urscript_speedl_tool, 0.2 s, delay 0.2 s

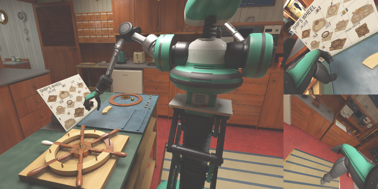R 549 87 1368, 0 100 0, 43 0 91, 96, tips 15 -12 123, 21 106 124, 4 106 125, -13 107 122, -28 104 102. L -322 451 1003, 0 100 -1, 100 0 -9, 42, tips 15 -18 124, 24 -75 125, 7 -76 125, -10 -40 66, -22 -39 60. Base. Camera 558, -1 34 94, 100 2 0

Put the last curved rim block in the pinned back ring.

speedl(in_tool([0.000, 0.000, 0.000, 0.00, 0.00, 0.00]), a=5) # right
rq_move(0) # right
set_thumb([0.000, 0.000, 0.000]) # right
set_index([0.000, 0.000, 0.000]) # right
set_middle([0.000, 0.000, 0.000]) # right
set_ring([0.000, 0.000, 0.000]) # right
set_little([0.000, 0.000, 0.000]) # right
speedl(in_tool([0.256, 0.029, 0.010, -0.02, 0.04, 0.23]), a=5) # left
rq_move(142) # left
set_thumb([0.000, 0.000, 0.000]) # left
set_index([0.000, 0.000, 0.000]) # left
set_middle([0.000, 0.000, 0.000]) # left
set_ring([0.000, 0.000, 0.000]) # left
set_little([0.000, 0.000, 0.000]) # left
set_base([0.000, 0.000, 0.00])
